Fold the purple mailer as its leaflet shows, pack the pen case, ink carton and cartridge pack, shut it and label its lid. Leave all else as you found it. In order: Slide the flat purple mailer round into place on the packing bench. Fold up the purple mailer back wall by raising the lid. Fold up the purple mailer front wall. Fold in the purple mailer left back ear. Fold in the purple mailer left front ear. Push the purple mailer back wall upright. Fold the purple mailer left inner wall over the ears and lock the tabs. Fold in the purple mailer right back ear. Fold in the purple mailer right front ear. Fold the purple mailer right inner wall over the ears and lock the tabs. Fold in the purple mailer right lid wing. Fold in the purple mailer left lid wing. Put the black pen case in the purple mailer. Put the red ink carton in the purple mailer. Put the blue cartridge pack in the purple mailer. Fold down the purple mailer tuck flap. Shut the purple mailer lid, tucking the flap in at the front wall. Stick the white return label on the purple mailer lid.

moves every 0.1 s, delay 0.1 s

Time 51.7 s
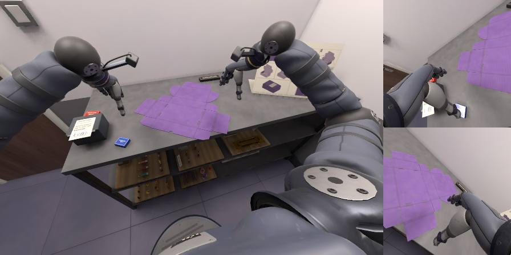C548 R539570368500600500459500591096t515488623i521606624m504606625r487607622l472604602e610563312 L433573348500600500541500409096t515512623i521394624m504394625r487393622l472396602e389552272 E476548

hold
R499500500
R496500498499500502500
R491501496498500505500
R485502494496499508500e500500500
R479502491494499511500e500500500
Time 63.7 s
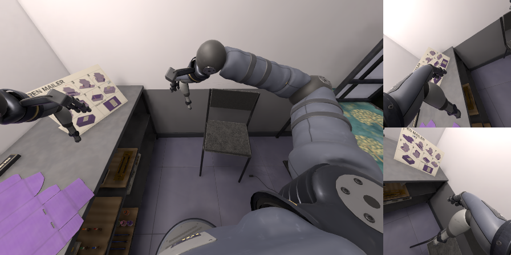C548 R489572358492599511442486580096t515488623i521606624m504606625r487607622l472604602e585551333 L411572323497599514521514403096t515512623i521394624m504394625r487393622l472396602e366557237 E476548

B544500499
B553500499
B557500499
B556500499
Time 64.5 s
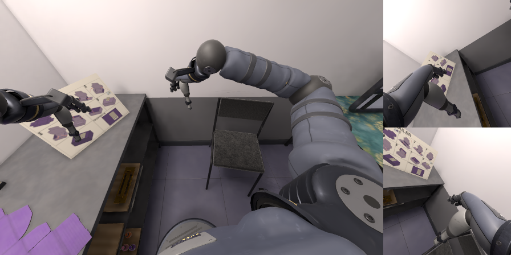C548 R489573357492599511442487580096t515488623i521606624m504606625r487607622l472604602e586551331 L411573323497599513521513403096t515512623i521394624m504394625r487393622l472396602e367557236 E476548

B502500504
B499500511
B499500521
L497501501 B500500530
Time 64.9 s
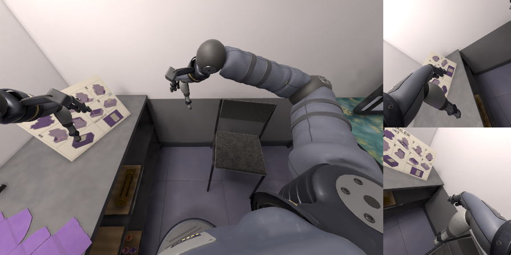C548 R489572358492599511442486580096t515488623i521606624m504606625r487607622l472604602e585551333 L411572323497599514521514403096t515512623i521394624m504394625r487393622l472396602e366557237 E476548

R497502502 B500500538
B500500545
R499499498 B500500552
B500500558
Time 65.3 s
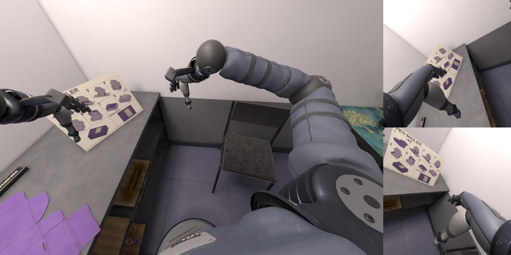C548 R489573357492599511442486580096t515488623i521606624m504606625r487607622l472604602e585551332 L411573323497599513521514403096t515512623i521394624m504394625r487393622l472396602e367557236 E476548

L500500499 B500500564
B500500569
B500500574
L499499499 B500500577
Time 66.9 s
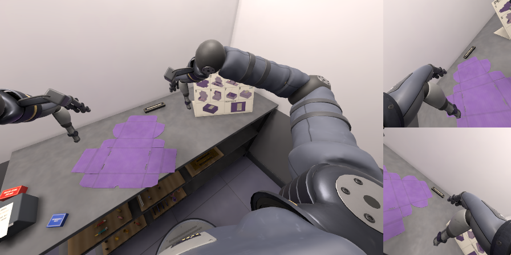C548 R488572358492599511442486580096t515488623i521606624m504606625r487607622l472604602e585551332 L411572322497599514521514403096t515512623i521394624m504394625r487393622l472396602e366557236 E476548

B500500540
B500500533
B500500524
R501500500 L501500501 B500500516
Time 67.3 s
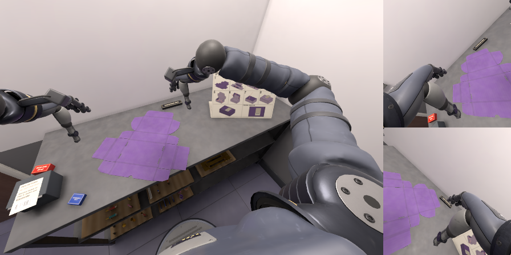C548 R488572358492599511442486580096t515488623i521606624m504606625r487607622l472604602e585551332 L411572323497599514521514403096t515512623i521394624m504394625r487393622l472396602e367557236 E476548

R502500500 L502500501
hold
hold
hold
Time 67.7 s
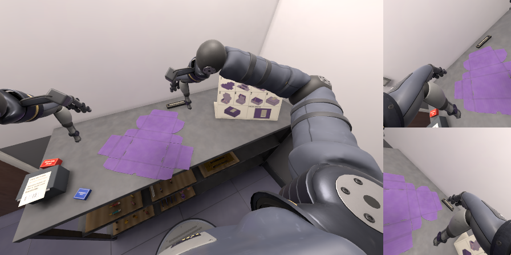C548 R489572358492599511442486580096t515488623i521606624m504606625r487607622l472604602e585551332 L411573323497599514521514403096t515512623i521394624m504394625r487393622l472396602e367557236 E476548

hold
hold
E505503
E526515
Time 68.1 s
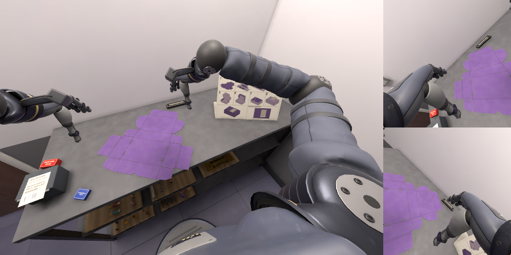C548 R489572358492599511442486580096t515488623i521606624m504606625r487607622l472604602e585551332 L411572323497599513521514403096t515512623i521394624m504394625r487393622l472396602e367557236 E476548

E554531
E575544
E577545
E556533
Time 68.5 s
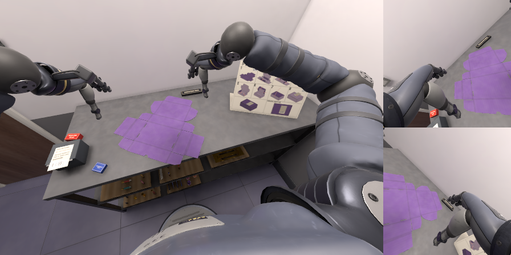C555 R517570359494599512461486591096t515488623i521606624m504606625r487607622l472604602e605549312 L434570342500599514499514401096t515512623i521394624m504394625r487393622l472396602e371555268 E488555

hold
hold
hold
hold
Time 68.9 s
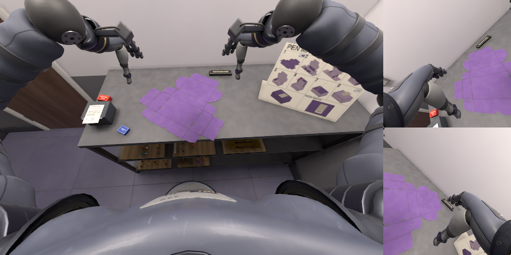C560 R535569356496599513474486596096t515488623i521606624m504606625r487607622l472604602e616547297 L450569352502599514484514402096t515512623i521394624m504394625r487393622l472396602e378553287 E497560

hold
hold
R499517496498504499500 L499517512499502503500
R499534492497507497500 L497535524498503506500
R498542491496509497500 L497543530498504507500
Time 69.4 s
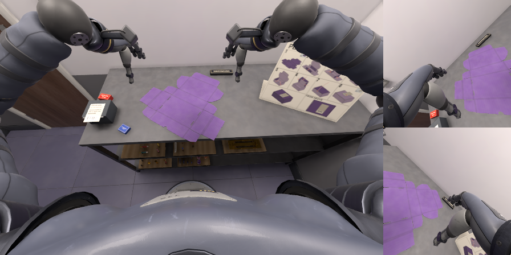C560 R535574355498599511478488597096t515488623i521606624m504606625r487607622l472604602e616548298 L450574355500599512482512402096t515512623i521394624m504394625r487393622l472396602e378555289 E497560

R498542491496509497500 L497542530498504508500
R498541491496509497500 L497541529499504508500
R498540490496509497500e491513507 L497541528499504507500
R498541490496509496500 L497541528499504507500
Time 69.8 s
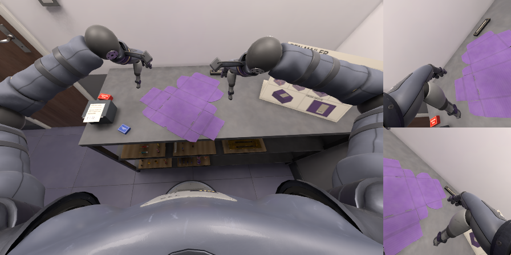C560 R535592350504600505491495600096t515488623i521606624m504606625r487607622l472604602e613555300 L449592368489599510475507403096t515512623i521394624m504394625r487393622l472396602e383561292 E497560

R498541491497508496500 L497541529498504507500e515510512
R498541492496509497500 L497541529498504508500e517509513
R498541492496509497500 L497540529499504508500e519511513
R498541492496509497500 L498541529499504507500e522511514
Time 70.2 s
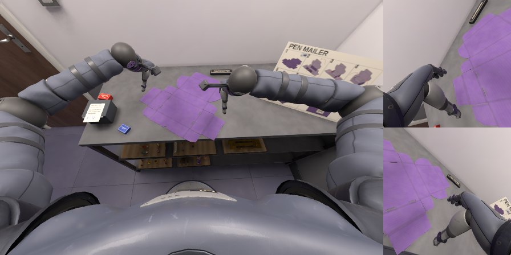C560 R534610346509600499505501600096t515488623i521606624m504606625r487607622l472604602e609562302 L447610380478597507469500405096t515512623i521394624m504394625r487393622l472396602e390566298 E497560

R498541492496509497500 L497541529499504507500
R498541492496509497500 L497540529499504507500
R498538493497508497500 L498538527499504507500
R499524496498504498500 L499524517
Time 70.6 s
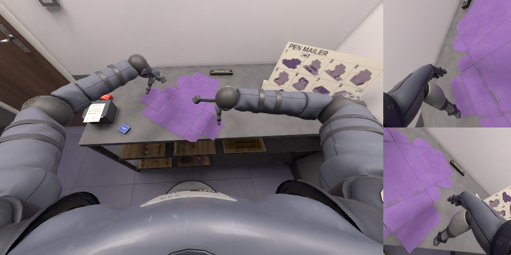C560 R534628342513599491518506598096t515488623i521606624m504606625r487607622l472604602e603571304 L445628393468595506463494407096t515512623i521394624m504394625r487393622l472396602e401571304 E497560

hold
L500498500501500500500
L500498499
hold
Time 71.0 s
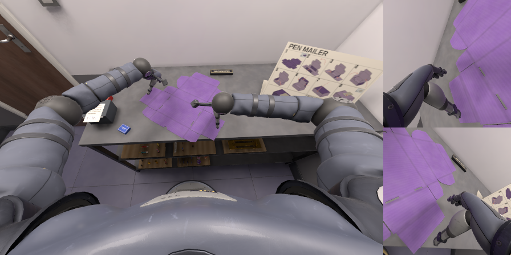C560 R533632342514599490520507598096t515488623i521606624m504606625r487607622l472604602e601575305 L445631396466594507462493408096t515512623i521394624m504394625r487393622l472396602e405573306 E497560

hold
hold
R500500500
hold
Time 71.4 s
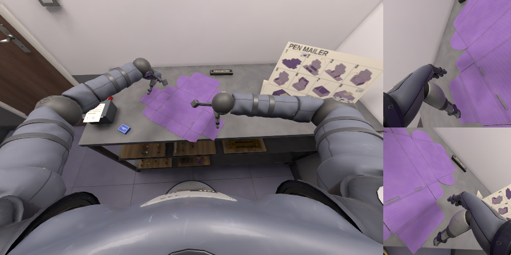C560 R533632342514599490520507598096t515488623i521606624m504606625r487607622l472604602e601575305 L445632396466594507462493408096t515512623i521394624m504394625r487393622l472396602e405573306 E497560

hold
hold
R502513504e499502500 L502513504
R503526507e498506499 L503526506
R503530505 L503531505
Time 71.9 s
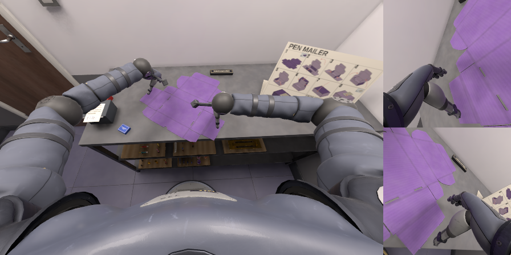C560 R534634343514599490520507598096t515488623i521606624m504606625r487607622l472604602e601575305 L445633397466594507462493408096t515512623i521394624m504394625r487393622l472396602e407574306 E497560

R501526502 L501526502
R500520500 L500520500
R500513499 L500513499
R500506499 L500506499
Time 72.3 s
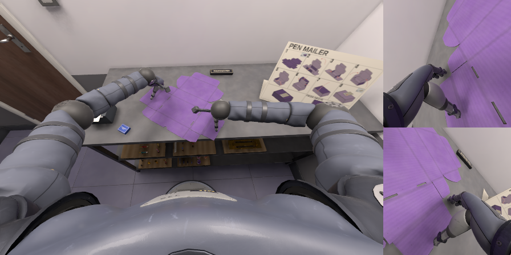C560 R534645344514599490520507598096t515488623i521606624m504606625r487607622l472604602e599579303 L446645398466594507462493408096t515512623i521394624m504394625r487393622l472396602e411579306 E497560

hold
hold
R495502502 L504501497
R491501502 L506500493
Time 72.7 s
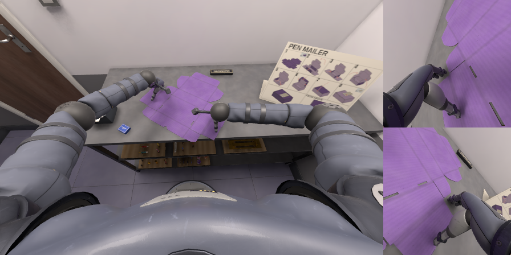C560 R534646344514599491520506598096t515488623i521606624m504606625r487607622l472604602e599580304 L446646398466594507462494408096t515512623i520394624m504394625r487393622l472396602e411580306 E497560

R489501497 L502500489
R491501490m502500501 L495501487
R497501488499500500500m502499501 L495500484i501502501
R505501491m502497501 L500500480i502502501e486498493
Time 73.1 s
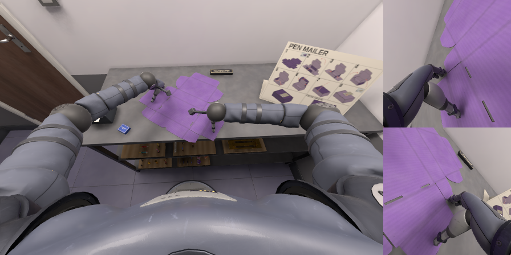C560 R531646343514599491521506598096t515488623i520606624m503609625r487607622l472604602e596581305 L446646393466594507462494408096t515512623i520393624m504394625r487393622l472396602e408580304 E497560

R512501492i501500500m501496501 L502501475i502502501
R515502493m500496501 L502501470i502502501
R513502493m499496501 L500501467
R511502495 L498500467
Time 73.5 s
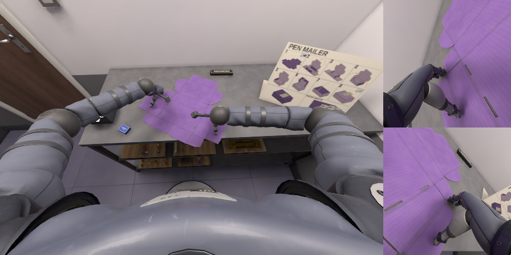C560 R534646340514599491521506598096t515488623i520605624m506608625r487607622l472604602e600581302 L446646383466594508463494407096t515512623i521394624m504394625r487393622l472396602e400581299 E497560

R507502497i502501500 L495501468
R505502498 L493501469
R504502499m498497501 L493501468
R503502499m498497500 L494501467i502501501e482496484
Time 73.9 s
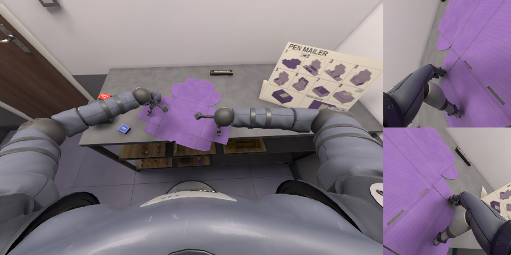C560 R538646339514599491521506598096t515488623i521606624m505606625r487607622l472604602e603580300 L444646369466594508463494407096t515512623i521394624m504394625r487393622l472396602e391582292 E497560

R503502499 L495501467
L496500468
R502501499 L497501468
R502501500m500499501 L497501467
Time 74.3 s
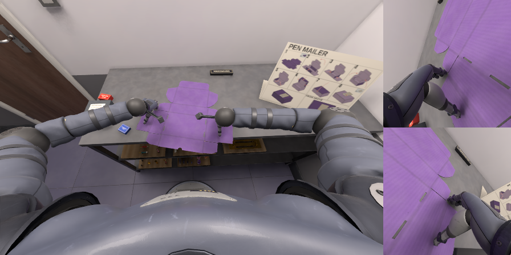C560 R538646339514599491521506598096t515488623i521606624m504605625r487607622l472604602e604580300 L442646355466594508463494407096t515512623i521396625m504394625r487393622l472396602e384581284 E497560

Rm500500501 L499501467i502498500
Ri501499500 L500501468
Rm500501500 L500501476i502498499
R501502500m500502500 L500501485
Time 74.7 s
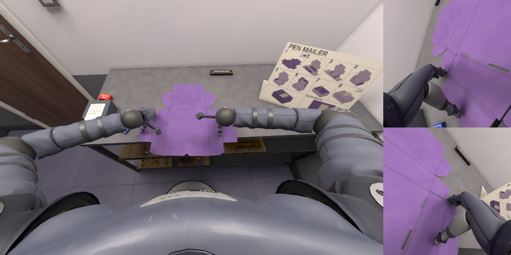C560 R539646339514599491521506598096t515488623i521606624m504604626r487607622l472604602e604580300 L441646341466594508463494407096t515512623i521395624m504394625r487393622l472396602e378581277 E497560

L501501492
Ri501503499m500502500 L501501495
Rm500503500 Li502501501
Ri501504499
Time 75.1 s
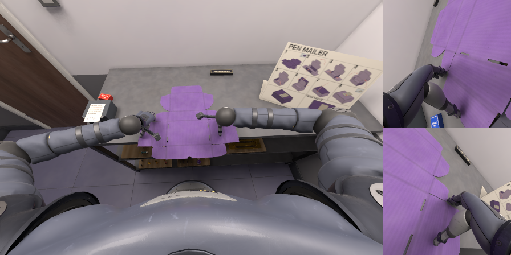C560 R539646339514599491521506598096t515488623i521603625m504605626r487607622l472604602e604580300 L441646336466594507463494407096t515512623i521394624m504394625r487393622l472396602e377581274 E497560

Li502501500
Ri501503499m500503500
hold
Rm500503499 Li501502501
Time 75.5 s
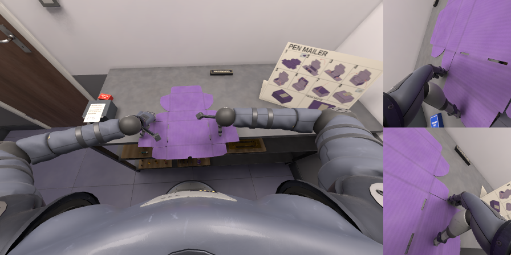C560 R539646339514599491521506598096t515488623i521607624m504606626r487607622l472604602e604580300 L441646336466594507463494407096t515512623i521394624m504394625r487393622l472396602e377581275 E497560

R500499500e501496502 L500499500i501503502
R500486500i501499500e503490503 L500487500i501503501e498492504
R499471503499499501500m501500500e504486504 L501474500i501502500e495486504
R492469513501496502500i500499500m500498500e501486506 L504472492499503497500i500498499
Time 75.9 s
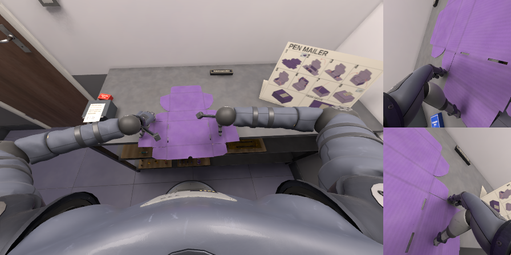C560 R539644338514599490521507598096t515488623i522607624m504608625r487607622l472604602e604578300 L441644335466594507462493408096t515512623i522397625m504394625r487393622l472396602e376580274 E497560

R484474524503492504500e495488509 L508479481499506494500i499495498
R478481533504489505500i499499501e493491510 L512488473499508491500i499494498
R475486539504488506500e491493510 L514496468498510488500
R474489542504487507500e489495510 L515499466497511487500
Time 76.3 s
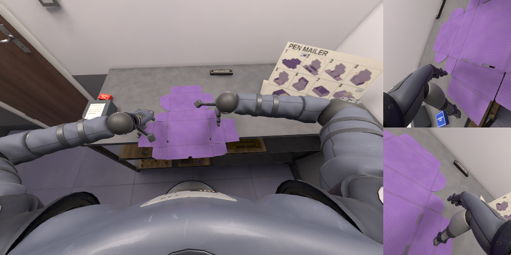C560 R533632348510599495510504599096t515488623i522606624m504607625r487607622l472604602e603573304 L445635328474596508455496411096t515512623i521399626m504394625r487393622l472396602e372574271 E497560

R474488542505487507500e488496510 L516499466497511488500
R475489541506487507500e487496510 L516499466498510488500
R475488542506487507500 L516499466498510487500
R474488542505487507500 L516499466498511487500
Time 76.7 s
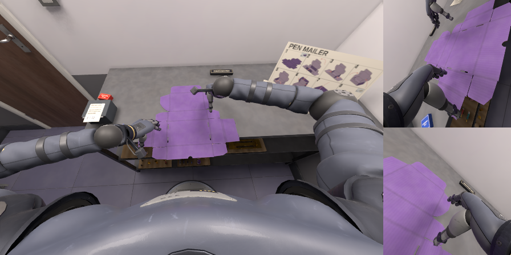C560 R521628367501600503490497600096t515488623i521605624m504606625r487607622l472604602e598571308 L452634313494600507441502419096t515512623i521396625m504394625r487393622l472396602e367571261 E497560

R476489539505488507500 L515500469498510488500
R485494524504493505500 L509500481498506493500
R495498508 L503500493499502497500
hold
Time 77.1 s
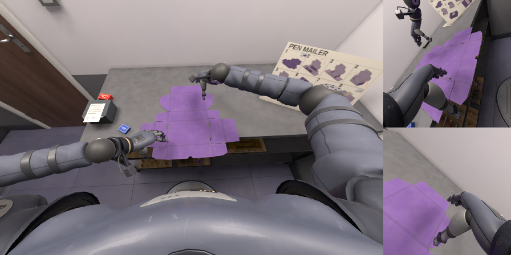C560 R512623382491599508475490596096t515488623i521605624m504606625r487607622l472604602e592570312 L459634301510599504432510428096t515512623i521396625m504394625r487393622l472396602e364568253 E497560

hold
hold
hold
hold
R500501499
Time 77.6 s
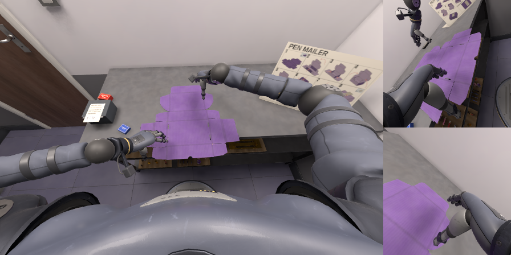C560 R511623382490599509475489596096t515488623i521605624m504606625r487607622l472604602e592570312 L459634301511599504432511428096t515512623i521396625m504394625r487393622l472396602e364568253 E497560

hold
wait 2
Lt504498501i501495498m500499500
Lt525483503i503488495m500491499r499497499
Lt551449493i508472484m501473492r497485494l496496497
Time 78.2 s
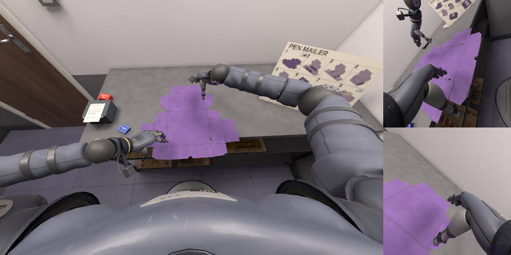C560 R511624382490599509475489596096t515488623i521605624m504606625r487607622l472604602e591570312 L459634301511599504432511428096t516512623i521396625m504394625r487393622l472396602e364568253 E497560

Lt551420473i511466476m501462483r494472486l489489491
Lt526421463i510472475m501465479r492471481l486483484
Lt503452473m501477481r493480484l485484483
Lt494479488i502492490m501489488r496486485l488490487
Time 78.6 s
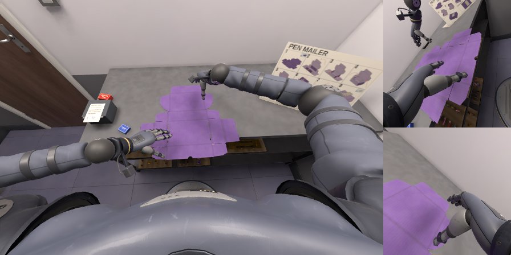C560 R511624382490599509475489596096t515488623i521605624m504606625r487607622l472604602e591570312 L459634301511599504432511428064t576437602i532362603m505354610r481366608l463387596e364568253 E497560

Lt494492496
Lt497495496l497498496
Rt505503501i500503499
Rt533523502i501511495m500507499r500503499
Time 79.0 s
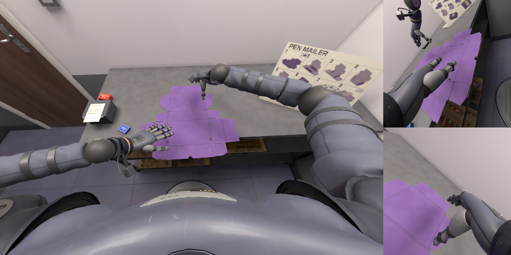C560 R511624382490599509475489596096t515488623i521605624m504606625r487607622l472604602e591570312 L459634301511599504432511428049t568414588i534355595m506344599r477352594l451378585e364568253 E497560

Rt556554489i503525486m500522495r499512496l498504497
Rt552579469i505532477m500538484r497524488l494507495
Rt515587454i505527478m501536480r496527484l491513489
Rt486564462i503514486m501518488r497519487l491515486
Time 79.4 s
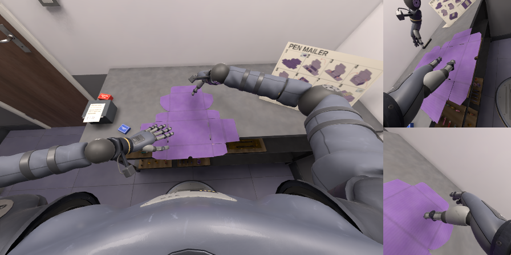C560 R511624382490599509475489596077t573538613i524629611m504630619r486620617l470606601e591570312 L459634301511599504432511428048t568413586i534355595m506344599r477352594l451379585e364568253 E497560

Rm500508493r498510492l494511489
Rt489510494i500498501m500502498
Rt496501501i498483512m500492506r500498501l498502497
Rt502498502i497459514m500467515r501480510l500493504
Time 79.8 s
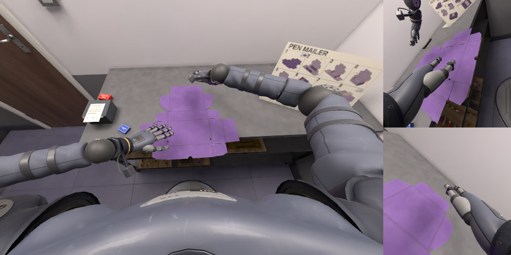C560 R511624382490599509475489596031t560601576i527642599m504651605r483640603l462618591e591570312 L459634301511599504432511428048t568413586i534355594m506344599r477352594l451379585e364568253 E497560

Rt504496503i497450505m500447510r503457511l504474509
Rt504496502i498460496m500452499r503450500l506459503
Rt503497501m501471494r502462492l505462494
Rt502499500i500493497
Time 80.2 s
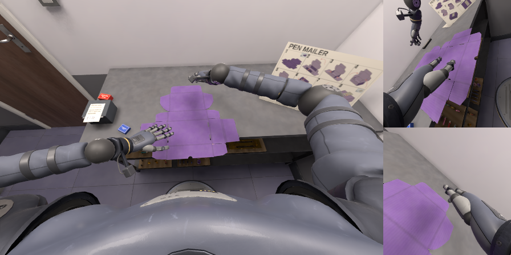C560 R511624382490599509475489596000t563597579i523588609m504598617r486597614l466590600e591570312 L459634301511599504432511428048t568413586i534355594m506344599r477352594l451378585e364568253 E497560

Rt501499500i500497497m500493497
Rl501498498
R497499507500499502500 L504507492500503499500
R491498520501498505500 L509518477501507497500
